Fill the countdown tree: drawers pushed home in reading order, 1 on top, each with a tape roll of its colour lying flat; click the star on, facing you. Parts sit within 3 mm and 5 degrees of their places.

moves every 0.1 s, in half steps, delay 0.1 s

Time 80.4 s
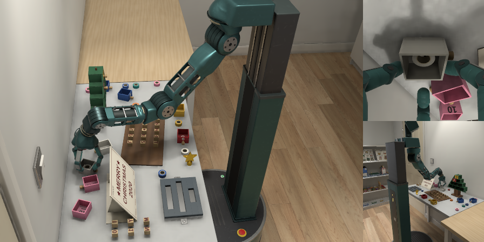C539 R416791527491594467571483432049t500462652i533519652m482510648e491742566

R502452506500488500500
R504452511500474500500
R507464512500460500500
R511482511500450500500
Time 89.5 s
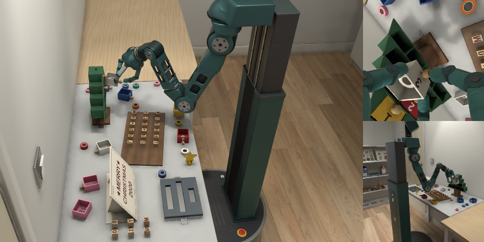C539 R443753625450586500545527415043t500466653i516509648m469518652e515763602

R494506496499500498500t500510497i501501500m514493496
R489498500499496492500m514493495
R484490504501490485500m514493495
R479486506502486482500m515493495
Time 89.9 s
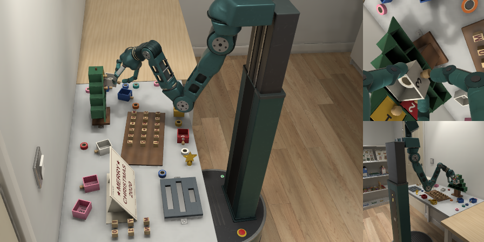C539 R441753625453588499548524416043t500466653i517510648m469518652e513762603

R475486507502486482500t500511497i499499500m516492495
R475490503501490487500t500512496m516492495
R478494500502496493500m516492495
R489496498501498497500m516492495
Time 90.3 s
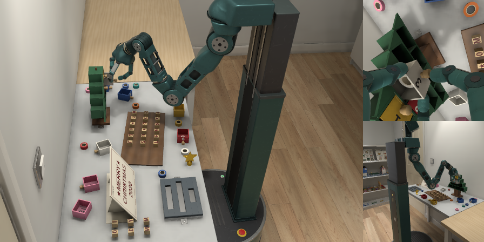C539 R436751625464593497557519420043t500466652i516510648m469518652e503757606

Rt500511497m516493495
Rm516493495
Rm516493495
Rt500508498m512495497
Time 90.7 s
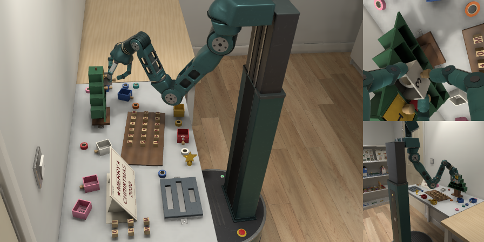C539 R435751625464593497558519421043t500466653i516509648m469518652e501756606

Rt500503499m504498499
R500500500t500499500m499500500
Rt500499500i501501500m499501500
Rt500499500i502501500m499501500
Rt500498500i503502501m499501500
